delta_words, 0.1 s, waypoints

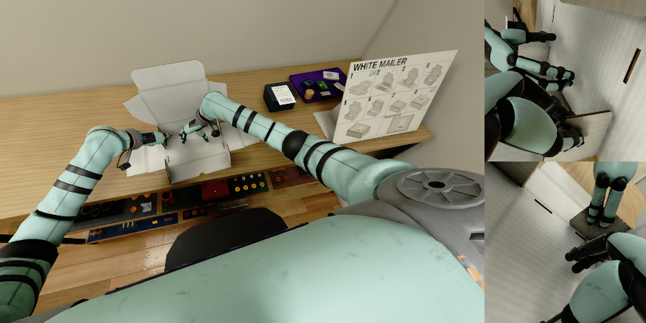R -177 542 382, -1 100 0, -100 -1 -5, 81, tips 13 -7 104, 18 89 104, 1 86 107. L -300 520 368, -18 82 55, -95 0 -31, 0, tips 11 -32 105, 18 -42 105, 3 -43 105. Base. Head -17 58. Camera 1416, 2 88 47, 100 -2 0

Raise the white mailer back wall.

R up 4 tipaway 0t500497499i500500500m502503499 L left 1 down 4 away 1 tipaway 0t505481492i498510496m500503499 B500500500
